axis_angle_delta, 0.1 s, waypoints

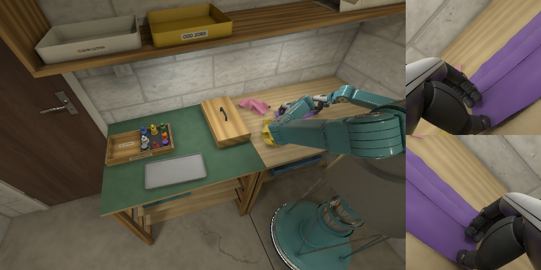R 536 -169 826, 3 0 -100, 100 0 3, 23, tips 15 28 124, 21 66 125, 4 66 125. L 538 29 826, 3 0 -100, -100 0 -3, 24, tips 15 -27 125, 21 -66 125, 4 -66 126. Base. Camera -122 687 1609, 65 -14 -75, -28 -96 -6

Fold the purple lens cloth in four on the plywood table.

right position: 0.2 -0.1 -0.8; rotation: 0.73 0.68 0.03 0.7; gripper: 2.4; thumb: 0.0 -0.1 0.0; index: 0.0 0.1 0.0; middle: 0.0 0.0 0.0
left position: 0.0 0.0 -0.8; gripper: 2.3; thumb: 0.0 0.0 0.0; index: 0.0 0.1 0.0; middle: 0.0 0.0 0.0
base: 0.0 0.0 0.0
